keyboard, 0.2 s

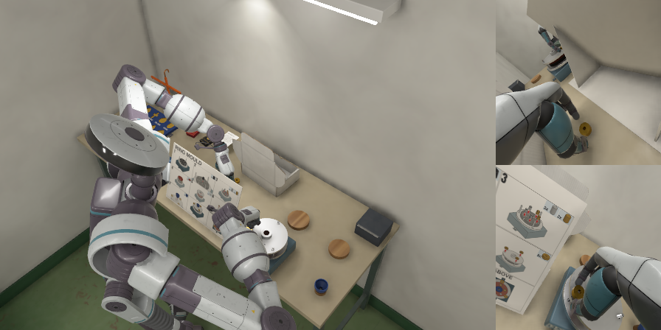R -61 1503 1063, 0 100 2, 72 -1 69, 17, tips 19 32 153, 26 83 155, 9 55 88. L -172 1594 1406, 0 100 0, -49 0 87, 25, tips 21 -26 153, 22 -89 155, 9 -54 93. Base. Camera 2440, -3 72 69, 100 4 0

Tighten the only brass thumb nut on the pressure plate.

R> x10 thumb -11 8 0 index 12 -8 -1
